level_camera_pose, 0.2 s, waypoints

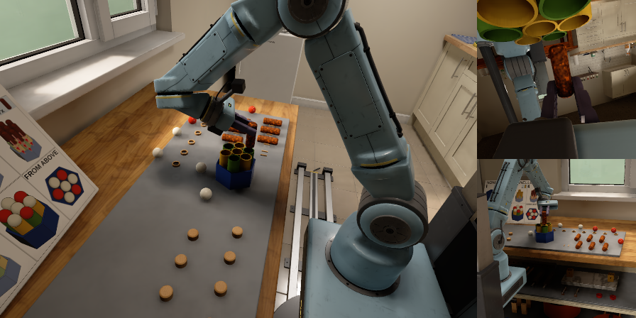R 56 331 578, 91 42 2, -2 -1 100, 22. Base. Camera 495, 5 59 81, 100 -8 0
R514583395591542502498499600022 B500500500

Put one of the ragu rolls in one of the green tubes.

R514584394590543502498499600022 B500499500
